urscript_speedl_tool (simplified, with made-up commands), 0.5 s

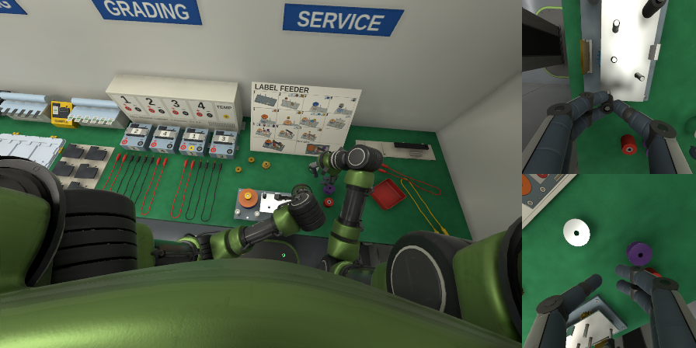R 237 700 311, 0 100 0, 80 0 -60, 17, tips 0 -18 145, 12 17 146, -12 17 146. L 128 703 187, 1 100 0, 15 0 99, 5, tips 0 12 145, 12 -9 146, -12 -10 146. Base. Camera 785, 0 91 42, 100 0 0

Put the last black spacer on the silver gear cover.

right: speedl(in_tool([0.000, 0.000, 0.000, 0.00, 0.00, 0.00]), a=5)
right: rq_move(221)
right: set_thumb([0.000, 0.000, 0.000])
right: set_index([0.000, 0.000, 0.000])
right: set_middle([0.000, 0.000, 0.000])
left: speedl(in_tool([0.001, 0.000, 0.025, 0.00, 0.00, 0.00]), a=5)
left: rq_move(255)
left: set_thumb([0.000, 0.000, 0.000])
left: set_index([0.000, 0.000, 0.000])
left: set_middle([0.000, 0.000, 0.000])
set_base([0.000, 0.000, 0.000])
